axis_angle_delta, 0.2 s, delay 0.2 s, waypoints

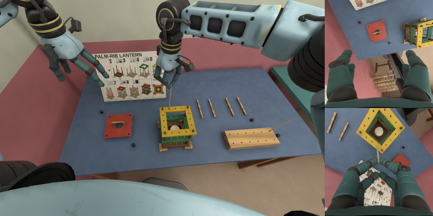R 478 58 358, -3 4 -100, -82 57 5, 1, tips 19 -9 131, 19 8 132, -19 7 131, -19 -7 131. L 382 312 434, 0 0 -100, 0 -100 0, 112, tips 19 66 131, 19 -66 131, -19 -66 131, -19 66 131. Base. Camera 123 15 720, 54 9 -84, 17 -98 0

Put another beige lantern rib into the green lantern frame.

right position: 0.0 0.0 -6.0; rotation: 0.84 -0.52 -0.17 0.1; gripper: 0.1; thumb: 0.0 0.3 -0.1; index: 0.0 -0.4 -0.2; middle: 0.0 -0.2 0.0; ring: 0.0 0.2 0.0
left position: 0.0 -0.1 0.0; rotation: 0.78 -0.61 -0.10 0.1
base: 0.0 0.0 0.0
